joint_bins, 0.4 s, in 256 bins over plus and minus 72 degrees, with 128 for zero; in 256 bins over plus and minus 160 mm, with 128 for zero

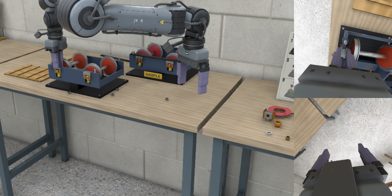R joints -50 1 -1 137 2 -87 -1, 159 -247 210, 0 0 -100, 0 -100 0, 94. L joints 21 87 -125 108 15 -21 26, -31 482 113, 0 0 -100, 87 50 0, 19. Torso joints 697. Base. Camera -554 -1121 638, 49 78 -39, 85 -53 0

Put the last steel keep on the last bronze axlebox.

128 128 128 128 128 128 128 255 128 129 128 128 128 130 128 92 128 128 128 128
